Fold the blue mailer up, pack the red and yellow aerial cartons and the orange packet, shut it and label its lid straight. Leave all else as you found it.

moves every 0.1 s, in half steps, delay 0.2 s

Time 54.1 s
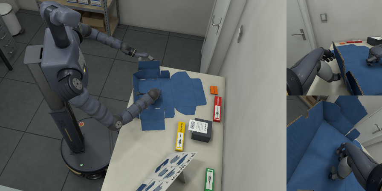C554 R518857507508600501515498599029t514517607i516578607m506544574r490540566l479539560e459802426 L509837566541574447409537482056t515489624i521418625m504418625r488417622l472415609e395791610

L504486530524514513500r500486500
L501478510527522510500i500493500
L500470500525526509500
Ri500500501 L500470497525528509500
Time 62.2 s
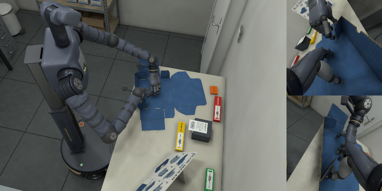C554 R499843498503600499541499591028t515517606i516577607m506544574r490540566l479539560e453800406 L516853525502600499487502599092t515506624i521400625m503398625r488400622l473402606e446791582

R478524521499534501500 Li500501500m500496501
R506494500500522500500 Lt500487502i500505501m501504501
R533460479t502499500 L496532504t500473501i500513502m502510501
R523436466500502500500 Lt501457498i499520502m502515501
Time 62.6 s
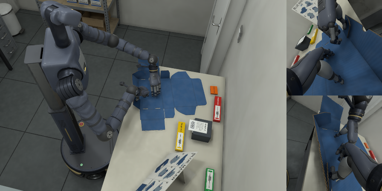C554 R495848503500600500561500579028t515517606i516577607m506544574r490540566l479539560e445808413 L516853525502600498487502599094t516506625i521400625m502394625r488400622l473402606e446791582

R489430472501502499500t501499500 Lt501453497i499522501m502516501
R459448490507506493500t499500500 Lt501461498i499518501m501511501
R443474508511510489500t499500500 Lt501478499i500510501
R445514515513510487500 Lt501494500i500503500
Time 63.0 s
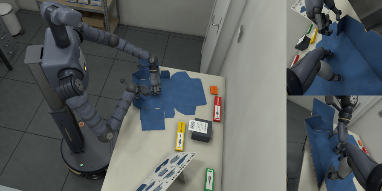C554 R497835498502600501567498574028t517517607i516577607m506544574r490540566l479539560e447805409 L516853525502600500487500599073t515494626i520408627m504404625r488400622l473402606e446790582

R457550514511508489500 Lt501505500i501498500m500498500
R476574507509504494500 Lt500510500i501495499m500496499
R496574504 Lt500512500i501493500m500496500
R528540503499500501500 Lt500513500i501492499m500497500
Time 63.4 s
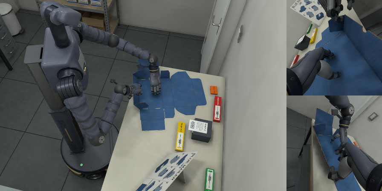C554 R485836500511599509572486568028t516517607i516577607m506544574r490540566l479539560e434810406 L516852525501600501487499599060t515484626i520412627m504407626r488400622l473402606e447790582

R556500506496500504500 Lt501513499i500496499m500498500
R573484510491500508500 Lt501513499i500496499m500497500
R571482507489500511500 Lt501513499i500497500
R541464499491500508500 Lt501513499i500498500
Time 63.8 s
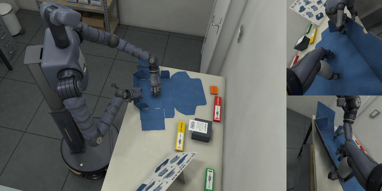C554 R488845500511599510572485568028t516517607i516577607m506544574r490540566l479539560e433810407 L516852524501600501487499599069t514489626i521405626m504405625r488400622l473402606e447790581

R517446489497502503500 Lt501514499
R534456472500504500500
R566480458501504501500
R587494452501506501500 Lm500497500
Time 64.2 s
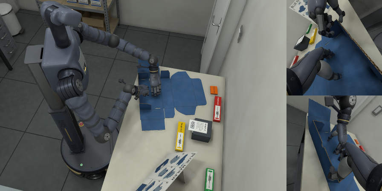C554 R497837499506600504573492568029t516517607i516577607m506544574r490540566l479539560e443808410 L516853523502600501487499599072t514490626i521402626m504405625r488400622l473402606e447790581

R594498450500506500500 Lt501514498
R593498452500506500500 Li500499499
R593498452500506500500
R590508452500502500500 L494536520i500499500
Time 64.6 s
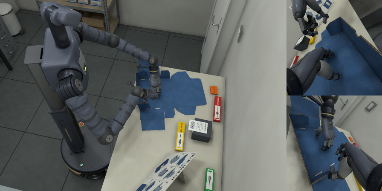C554 R513833489506600505576492565029t516517607i516577607m506544574r490540566l479539560e449802405 L516853523502600501487499599073t514491626i521402626m504404625r488400622l473402606e447790581

R581520454500498497500
R550516474
R520508495
hold
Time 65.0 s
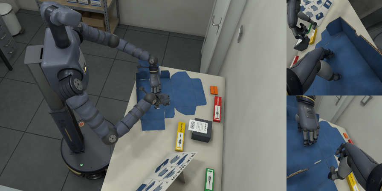C554 R531834478507600506576491564028t516517607i516577607m506544574r490540566l479539560e455797403 L516853523502600501487499599073t514491626i521401625m504404625r488400622l473402606e447790581

hold
R504502504
hold
R507504504
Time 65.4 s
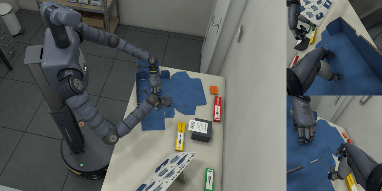C554 R533835477508600506576490564028t516517607i516577607m506544574r490540566l479539560e456797402 L516853523502600501487499599073t514491626i521401626m504404625r488400622l473402606e447790581

R508506509
R508506509
R507504507
hold
hold
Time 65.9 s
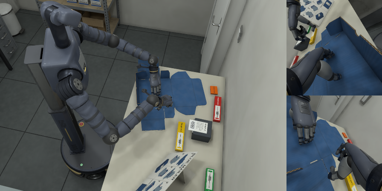C554 R534835477508600506576491564028t516517607i516577607m506544574r490540566l479539560e456797403 L516853523502600501487499599073t514491626i521401626m504403625r488400622l473402606e447790581

hold
R534530486500492500500
R564556468500484500500
R577568459500482500500
R570564463501482499500
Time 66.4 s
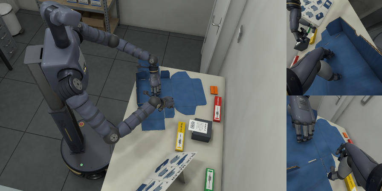C554 R538839475508600506574490567028t516517607i516577607m506544574r490540566l479539560e457796403 L516853523502600501487499599073t514490626i521401626m504403625r488400622l473402606e447790581

R543540478
R517516495500496500500
hold
hold
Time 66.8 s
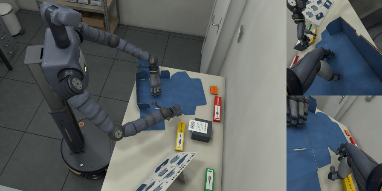C554 R549849468507599508566489574028t516517607i516577607m506544574r490540566l479539560e463793407 L516853523501600501487499599073t514491626i521401626m505404625r488400622l473402606e447790581

hold
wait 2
R504506504
hold
hold
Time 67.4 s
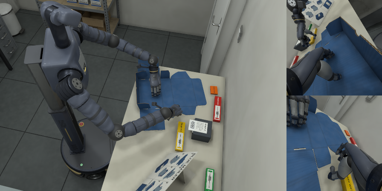C554 R549849468507599508566489574028t516517607i516577607m506544574r490540566l479539560e463793407 L516853523502600501487499599073t514491626i521401626m504404625r488400622l473402606e447790581

hold
R504520504 L496532515
R503538506 L496530513
R504546507
R504542507
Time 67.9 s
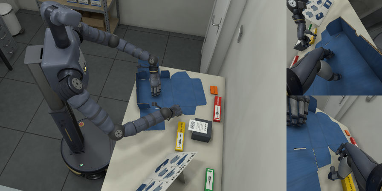C554 R549851468507599508566489574028t516517607i516577607m506544574r490540566l479539560e463793408 L516853523502600501487499599073t514491626i521401626m504404625r488400622l473402606e447790581

R503526514
R503510520
R501510524 L497528514
R501508524
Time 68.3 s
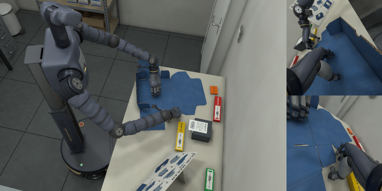C554 R549857470507599508566489574028t515517607i516577607m506544574r490540566l479539560e463795412 L516853523501600501487499599074t514491625i521401626m504404625r488400622l473402606e447790581

R500498523501500499500t503500500
R501486518504500499500
R503470517506500497500t505501500 L496526510
R504460518506500497500 L496526507
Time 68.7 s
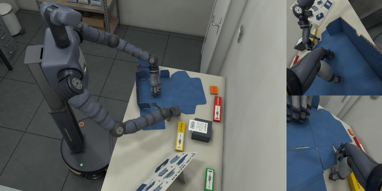C554 R549857473508599507566490574029t513516607i516577607m506544574r490540566l479539560e463795413 L516853524502600500487500599083t515501625i521401626m505406624r488400622l473402606e447791581

R505456531504500496500t506502499
R508456545506502494500
R508462562
R506476575503500500500t506502499
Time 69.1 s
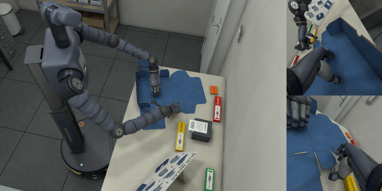C554 R549851474510599510566486574030t514516607i516577607m506544574r490540566l479539560e463795411 L516853524502600500487500599084t515503625i521402626m504407624r488400622l473402606e446791582

R502496588
R497518592500500503500e516504560
R493546588499500504500t507499500e510506565
R493578579496502504500t507496501e502512571
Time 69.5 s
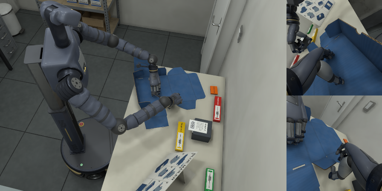C554 R551841488513598512565482574026t514519606i516577607m506544574r490540566l479539560e467794418 L516853525502600499487501599087t517507624i521402626m505409624r488400622l473402606e446791582

R514510492499500501500 L511508503500500503500
Rt498497501
R510466470t496498500
Rt496499500
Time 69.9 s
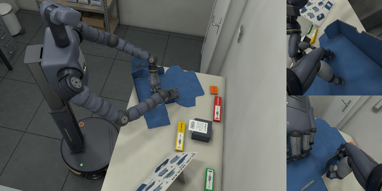C554 R550844500510599511565485574027t522518606i516577607m506544574r490540566l479539560e469794426 L516853525501600498486502599088t518507624i521401626m505406625r488400622l473402606e446791582

Rt497500500
R504502504 L501510501m500496501
R506510503500502500500 L501520499
R507518502501504499500 L500530494
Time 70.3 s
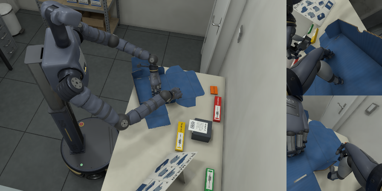C554 R551840497511599513565483574029t517517607i516577607m506544574r490540566l479539560e469793422 L517853525502600498486502599088t515506624i521401626m504404625r488400622l473402606e446791582

R508524503501506499500 L499534496
R510524507500508500500
R505516531500510503500
R496508559499512504500
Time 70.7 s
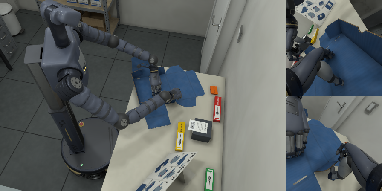C554 R551842497513598513567482572028t516517607i516577607m506544574r490540566l479539560e469793424 L517853524502600498486502599090t516510623i521401626m505408624r488400622l473402606e447791581

R490522573497508503500
R490536573497502503500
R492550558497500503500
R497552537t501500500
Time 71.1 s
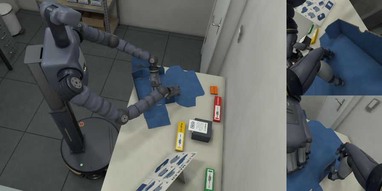C554 R550845507512599511572483567029t515517607i516577607m506544574r490540566l479539560e469795433 L517853524502600498486502599090t516510623i521402626m505408624r488400622l473402606e447791581

R506514506
R514462480501500499500
R519436462
R518438455501500499500
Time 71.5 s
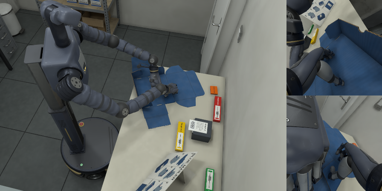C554 R548852516511599510572485568029t516517607i516577607m506544574r490540566l479539560e468795442 L517853524502600498486502599090t516510623i521402626m505408624r488400622l473402606e447791581

R516442454499488496500
R513444456496474493500
R510464470494474494500
R506490486496480496500
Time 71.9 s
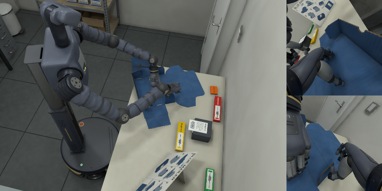C554 R550839508513599511571483568029t516517607i516577607m506544574r490540566l479539560e470793431 L517853524502600498486502599090t516510623i521402626m505408624r488400622l473402606e447791581

R504500496496484496500
R504502499494484497500
R504502499494482497500
R504504496494480497500
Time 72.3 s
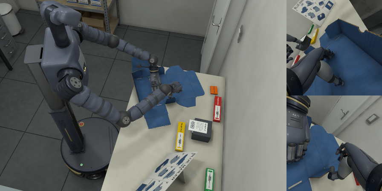C554 R551832502517598510556482581029t516517607i516577607m506544574r490540566l479539560e472790425 L517853524502600498486502599090t516510623i521402626m505408624r488400622l473402606e447791581

R506502494496478496500
R504502496496478496500
R501502496493478496500
R501502496492476494500
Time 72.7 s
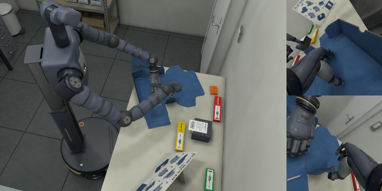C554 R551831501519598508543484589029t516517607i516577607m506544574r490540566l479539560e474788425 L517853524502600498486502599090t516510623i521402626m505408624r488400622l473402606e447791581

R504502496494474494500
R504504496494474494500
R503502497493474496500
R503502497492474494500
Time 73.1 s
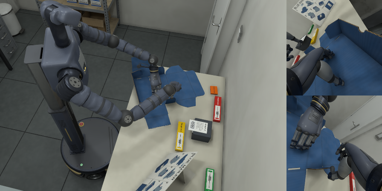C554 R550831500522597507525487596029t516517607i516577607m506544574r490540566l479539560e475786424 L517853524502600498486502599090t516510623i521402626m505408624r488400622l473402606e447791581

R503502497493474493500
R503504494494474494500
R503502494493472496500
R503502494492474494500
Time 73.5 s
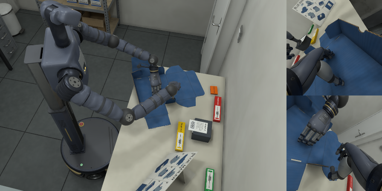C554 R550830499526596507505492600029t516517607i516577607m506544574r490540566l479539560e477784425 L517853524502600498486502599090t516510623i521402626m505408624r488400622l473402606e447791581

R503502497492474494500
R504502496493474496500
R506502497497484497500
hold
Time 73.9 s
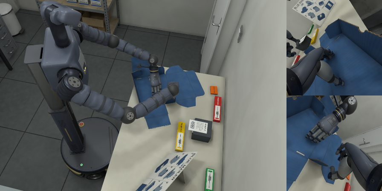C554 R549830498529595507485498599029t516517607i516577607m506544574r490540566l479539560e479781426 L517853524502600498486502599090t516510623i521402626m505408624r488400622l473402606e447791581

hold
R506506500499500501500
hold
hold
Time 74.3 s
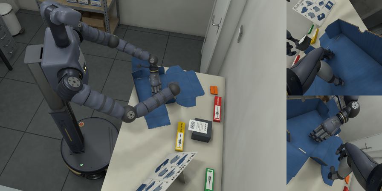C554 R549829498530595508478499597029t516517607i516577607m506544574r490540566l479539560e479781427 L517853524502600498486502599090t516510623i521402626m505408624r488400622l473402606e447791581

R506504500500500500500t500499503i499503505
Rt501492512i498511514
Rt501483516i499521516
Rt499476512i501522509
Rt499480505i501512503
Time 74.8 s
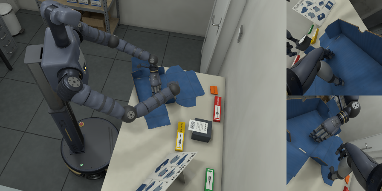C554 R549829498531595507477500597034t517514612i515582615m506544574r490540566l479539560e480781427 L517853524502600498486502599090t516510623i521402626m505408624r488400622l473402606e447791581

Rt499490500i500506499
Rt499496499i500503500
hold
hold
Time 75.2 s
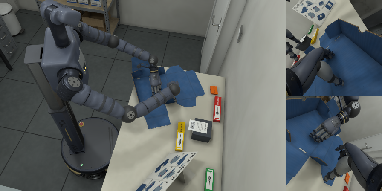C554 R549829498531595507477500597069t516489624i515604624m506544574r490540566l479539560e479781427 L517853524502600498486502599090t516510623i521402626m505408624r488400622l473402606e447791581

R508532500t499507501i500497501 L499514501
R510558499t500511501i500490501 L499498504
R509568497499500501500t500514501i500488501 L491494511501492501500
R506558494t500512500i500488500 L481496524501482501500
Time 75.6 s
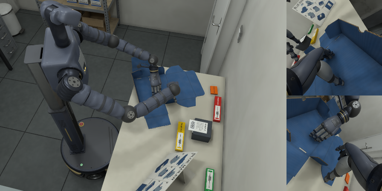C554 R549830498531595507477500597071t515488623i515604624m506544574r490540566l479539560e479781428 L517853524502600498486502599090t516510623i521402626m505408624r488400622l473402606e447791581

R497534497t500512500i500489500 L474496531503478503500
Rt500513500i500488500 L476498529503480503500t500501500
Rt500513500i500488500 L487510515501488501500
Rt500504500i500495500 L499520501
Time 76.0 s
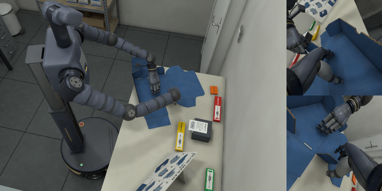C554 R551844497530595507477500597047t515505624i515590625m506544574r490540566l479539560e478783432 L515853527501600499478501598089t515505624i521401626m504401626r488400622l473402606e441792587

Rt500502500i500495500 L501528496
Rt500502500i500495500 L500534497m499498500
Ri500495500 L499534499m498496501
Rt500504500i500495500 L499534501t500497501i500499500m498494502
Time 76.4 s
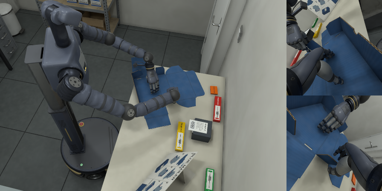C554 R550843497530595507477500597029t515516625i515577626m506544574r490540566l479539560e478783432 L512853530501600499471502596089t515507624i521401626m505404624r488400622l473402606e439792589

R507506502t500505500i500495500 Lm498493502
Ri500494500 Lt500495501m498491502
Rt500505500i500494500 Li500499499m497490502
Rt500505500i500494500 Lt500494501m497489502
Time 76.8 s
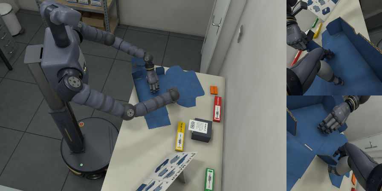C554 R550843497530595507477500597023t515520625i515572626m506544574r490540566l479539560e478783432 L512853529502600499471502596090t515509624i521402626m505406624r488400622l473402606e439793588

Rt500505500i500494500 Lm497488502
Rt500505500i500494500 Lt500494502
Rt499505500i500494500 Lt500493502m496487502
Rt500505500i501494500 Lm496486502
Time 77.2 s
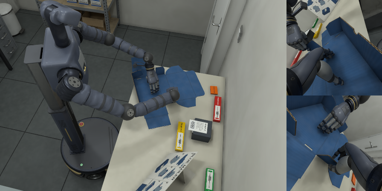C554 R550843497530595507477500597012t515526625i516563626m506544574r490540566l479539560e478783432 L512853529502600499471502596090t515508624i521401625m505405624r488400622l473402606e439793588

Rt500505500i501494500
Rt500506500i501493500 Lm496485501
Rt500506499 Lt501494501m495484500
Rt500506499i500496499
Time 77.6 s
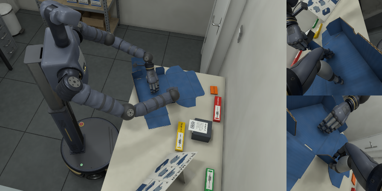C554 R550843497530595507477500597004t515531625i516557626m506544574r490540566l479539560e478783432 L512853530502600498471502596089t515507625i521400625m505404625r488400622l473402606e439793589

R507506499t500501500i500498500 Lm496485500
R510506496t501514495i502485494m500500499r500500499l500500499 Lt500493501
R510506496t503528487i506470484m500500497r500500497l501500497
Rt506540477i509463475 Lm498493500
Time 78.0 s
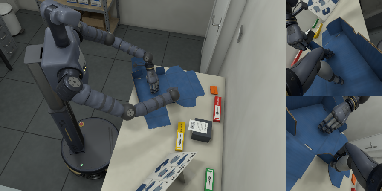C554 R550843497530595507477500597000t515537625i516552626m506544574r490540566l479539560e478783432 L513853530502600498471502596093t516507624i521400625m503398626r488400622l473402606e439793589

Rt505540477i508465476m500500497r500500497l501501497 Lm499496500
Rt505541477i509463475m500500497r500500497l501500497 Lt499492501m500499500
Ri509462474m500500497r500500497l500500498 Lm501503501
Rm500500497r500500497l500500498 Lt499490501m501505501
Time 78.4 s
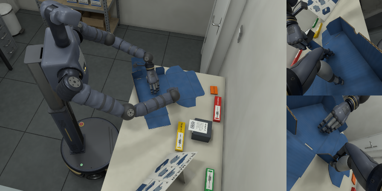C554 R550843497530595507477500597000t516538624i517549625m506544571r490540563l479539557e478783432 L513853530502600499471502596096t516508624i521400625m501391625r488400622l473402606e439793588

R496494496 Lt499489502m502507502
R480480491m500500497r500501497l500501498e492504455 Lm502509502
R469478488500498494500 Lt498488502m502511502
R466484488503498486500t505539478m500500497l500501498 Lm502513502
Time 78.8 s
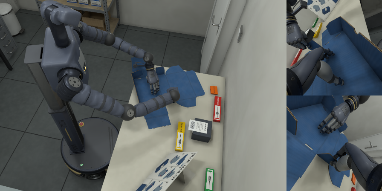C554 R549843496530595507477500597000t516539624i517550625m506544567r490540559l479540554e478784431 L513853529502600499470501595096t516508623i521401625m502390624r488400622l473402606e439793588

R466488491505500479500r499501499 Lt497486503i500501501m501515503
R470492495506500475500 Lm499517503
R473496498507498470500m500501499r500501499l500501499 Lt497485503m498518503
R475500497509498469500 Lt497485502m498518502
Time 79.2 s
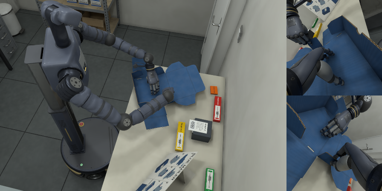C554 R543840494540591509477501597000t516539624i517550625m506544564r490541557l478541552e472788418 L513853528501600499471502596096t516509624i521400625m506391624r488400622l473402606e439792588

R475502497508500468500 Lt496484502i499501500m497518502
R475506497509500466500i509460473r499502500 Lm497517502
R473510498509498466500 Li499500500m497516502
R476514498508498468500 Lt497485502
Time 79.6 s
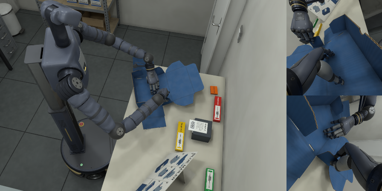C554 R539839493557581513477500597000t516539624i517550625m506545563r490542556l478542551e462793408 L513853528501600498471502596094t516508624i521401626m506397624r488400622l473402606e439792588

R483514500503500477500
R493512501500500492500
Li501500500m499508502
Lt499488501m499507502
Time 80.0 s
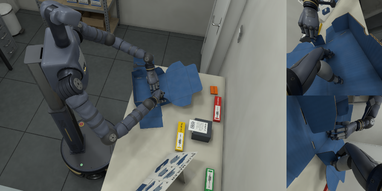C554 R535839492576563518477500597000t515540624i517551625m506545563r489543556l478542551e453798402 L513853528502600499471502596087t514505625i520401626m504405625r488400622l473402606e439792588

Lm499505502
Lt500489501m499504502
R504510501498504510500
R513510499497510523500 Lt500491502m499503503
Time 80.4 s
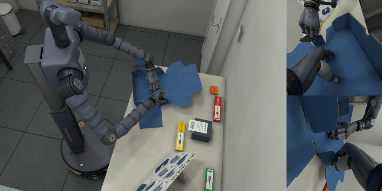C554 R534839492577561517478500597000t515540624i517551625m506545563r489543556l478542551e453798402 L513853528502600499471502596085t513504625i521401626m504405625r488400622l473402606e439792588

R517512497495512530500 Lm499502503
R518512496494512531500 L497536508t501492501m499501502
R518512496494510531500 L497520506t501493501m498500502
R518512496494508531500 L499500499t501494501m498499502
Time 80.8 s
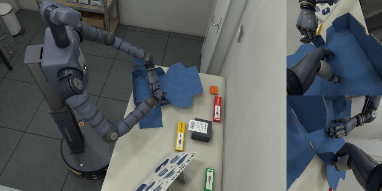C554 R536840491568573511484499599000t515540624i517551625m506545563r489543556l478542551e455798405 L513853529502600499471502596084t514502625i521401626m504405626r488400622l473402606e439792588

R517512497494506531500 L497494489503488503500
R514510497494504531500 L495496480503474503500t501504499m499499500
R513504499497502531500 L488498476501466501500t501508499m500498499
R511504500497500531500 L488498476500464500500t500508499m501497499
